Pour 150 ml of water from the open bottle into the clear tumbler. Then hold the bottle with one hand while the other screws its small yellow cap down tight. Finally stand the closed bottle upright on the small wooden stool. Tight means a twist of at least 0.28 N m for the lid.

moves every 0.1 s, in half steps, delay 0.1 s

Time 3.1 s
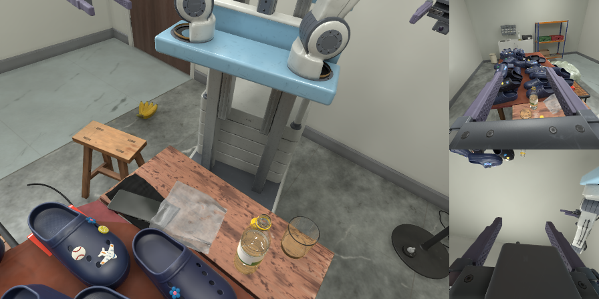C545 R445560410576507435565503576080e439496455 L606539381433507426425497567080e594485427

hold
R500512497502498504500 L497504497503502500500
R501530493506494511500 L491512495509506503500
R500556489513490521500 L484524488516510504500
R498578484519484529500 L478534485521514504500
R495594482521480536500 L473542482527516504500
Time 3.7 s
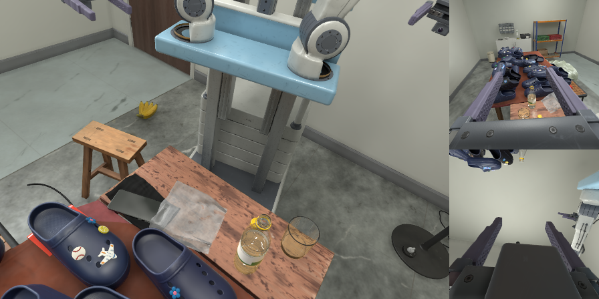C545 R445565408577514438562504578080e439497453 L604541379431510428428493569080e595485426

R492602482522478540500 L468548481531520502500
R490606482521478545500 L466552481534520502500
R487606485520476546500 L466554481535522501500
R483604486518476545500 L466556484534520499500
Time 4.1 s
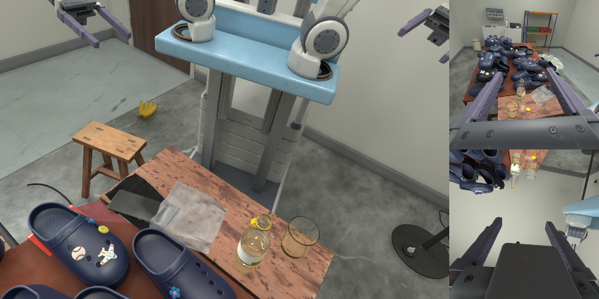C545 R444579406578534448553506585080e437498449 L600547377425518437434482573080e595485424

R478602488517474546500 L466556487535520498500
R474598486514474546500 L466556490535520495500
R473594485514474546500 L466558492535520495500
R468590484511472546500 L466558492535520492500
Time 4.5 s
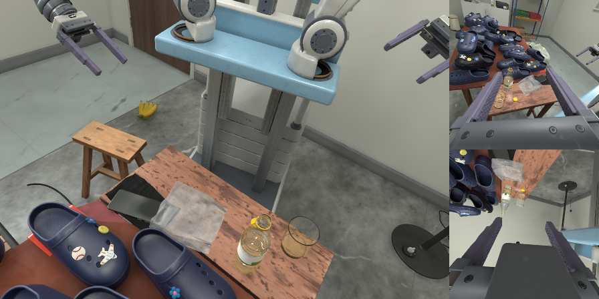C545 R441597404572560465537510592080e437501441 L594557374418531452443467575080e596486419

R467588482510472545500 L467558494534520491500
R466584481507470545500 L469558495534520488500
R463580478505470547500 L470558496532520486500
R463574475504470545500 L472558498534520485500
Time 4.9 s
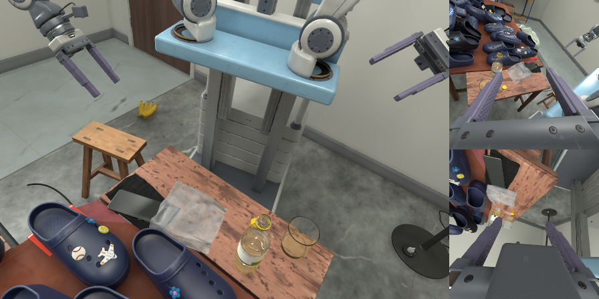C545 R436610401560577479519512597080e437503434 L589566373415542468450455574080e597486415

R463570473501468545500 L472558498532520484500
R464566468500468544500 L473560499531520482500
R464562466500466544500 L476560499529518481500
R466556460498466542500 L479560499528518477500
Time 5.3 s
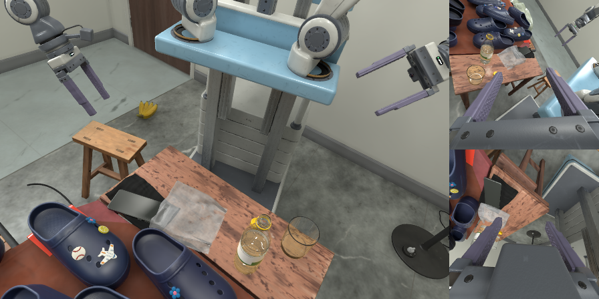C545 R430622396543590488499513599080e438505427 L584576373417554486454447571080e596487409

R468552456497464541500 L479560499526518475500
R471548453494464541500 L480560498525518474500
R475546448492464540500 L482560496523518473500
R480542445491462538500 L484560496522518471500
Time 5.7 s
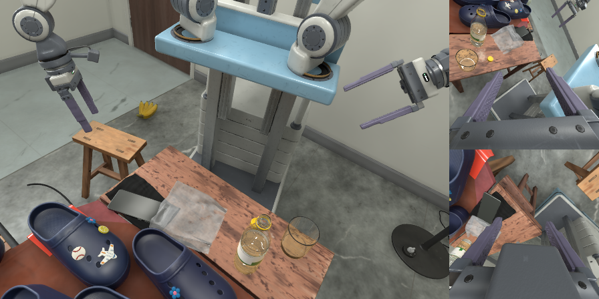C545 R425630390523597493477512597080e441507420 L581585373424565502453443567080e595488404

R486538442490462537500 L484560493519520468500
R491534439488460536500 L486562492516520468500
R498530435488460536500 L487560488515520467500
R504528432487458534500 L487560485510518466500
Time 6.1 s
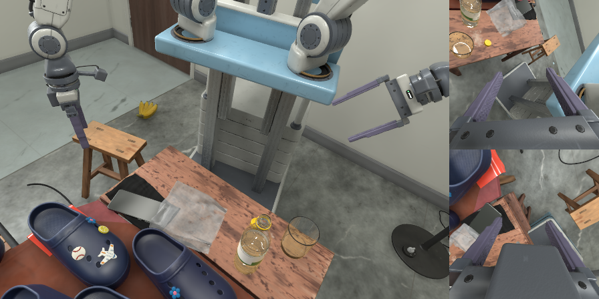C545 R422636381505599491455511589080e445510414 L579595372437575517451443566080e592490397

R512526429485458533500 L485560481508518466500
R519522427484458529500 L484560476503518465500
R528520427482458527500 L482560472501520465500
R536518430482456527500 L481562468498520465500
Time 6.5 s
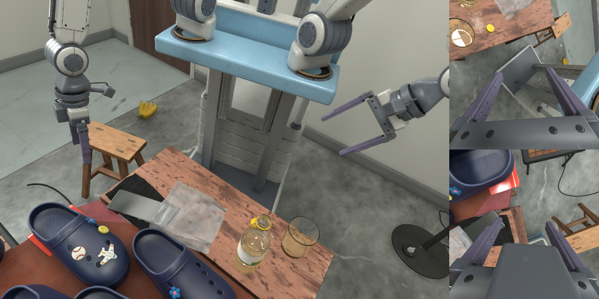C545 R424640370491598482435507576080e450512407 L576604369454585527448450569080e587492391

R545514430481456526500 L476562464495520465500
R556512429481454523500 L469562460491520466500
R566510430479454522500 L464562454486520468500
R578510433478454518500 L455564452484522471500
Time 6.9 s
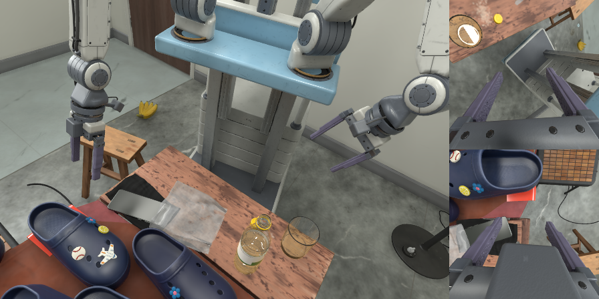C545 R431643359483594470418504557080e455515401 L572614363474592529447462576080e580494383

R586508438478454518500 L448566448480522472500
R593508445478454515500 L439566448477522475500
R602504451476452513500 L431568448475522479500
R611504459476452510500 L425568451476522485500
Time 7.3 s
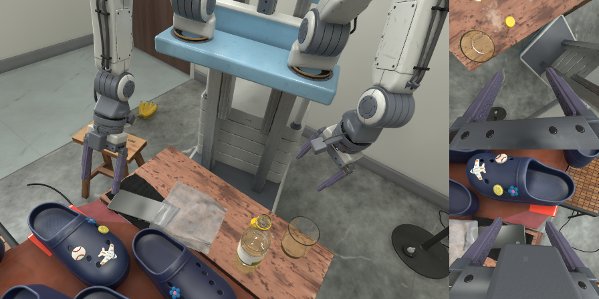C545 R444644349484588455406501535080e463518396 L564624355492597521452478585080e569499376

R621502466476452508500 L421572455474520489500
R628500476476450505500 L423574462476520494500
R635498485476450502500 L424578472479518496500
R639496497477452501500 L434580479482516499500
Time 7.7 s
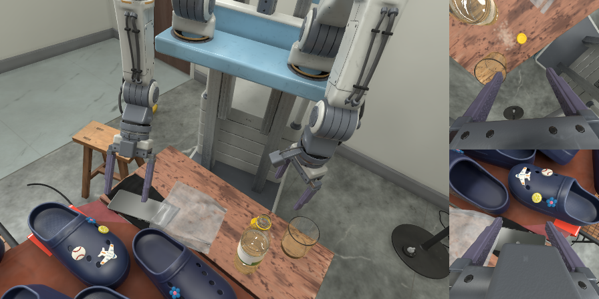C545 R463644344494581441400499509080e470521392 L552636348500600509461492592080e558506370

R640494506479454496500 L446582487486512500500
R628492514482458496500 L464574494490508502500
R607492519486464495500 L479562499
R574494515489476495500 L490544502496502502500
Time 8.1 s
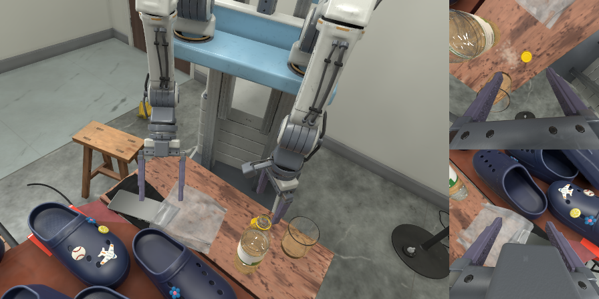C545 R484644345510574433401499485080e479524389 L544648346501600501467499595080e550515364

R543496510494486497500
hold
hold
hold
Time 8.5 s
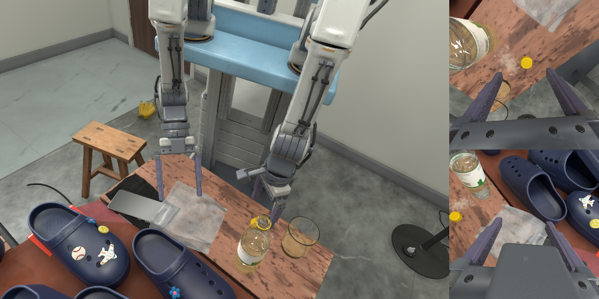C545 R491643346516571431403500477080e481524388 L543652346500600500468500595080e549517363

hold
L503516503500500500488
L503532506500500500474
L503552508
L502562507500500500495
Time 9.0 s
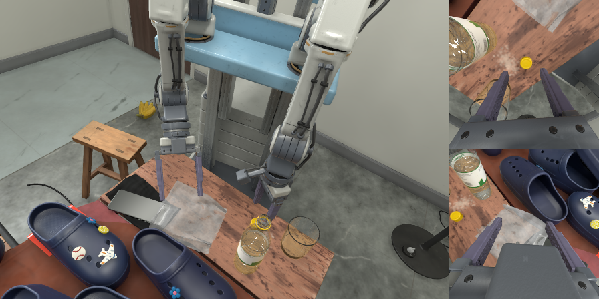C545 R491643346517571432403500476080e481524388 L544655347500600500468500595054e549521361

L502564507
L502560504
L502552504
L500544503
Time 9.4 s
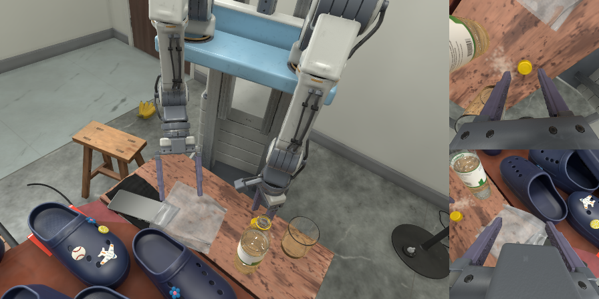C545 R491643346517571432403500476080e481524388 L544665348500600500468500595049e547529356

L499536501
L500526500
L500516500
hold
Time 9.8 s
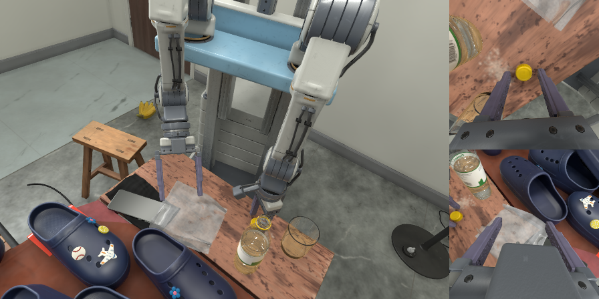C545 R491643346517571432403500476080e481524388 L544671348500600500468500595049e546534354

hold
L500500500
L500500500500500500474
hold
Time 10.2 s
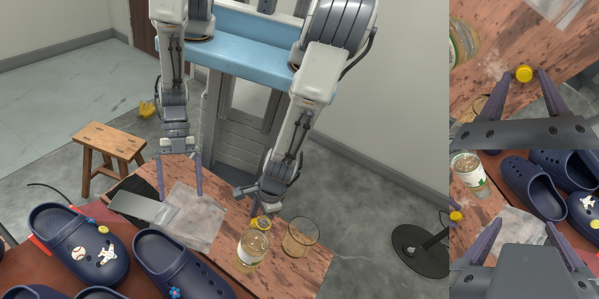C545 R491643346517571432403500476080e481524388 L544671348500600500468500595044e546534354

hold
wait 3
L500500500500500500490
hold
hold
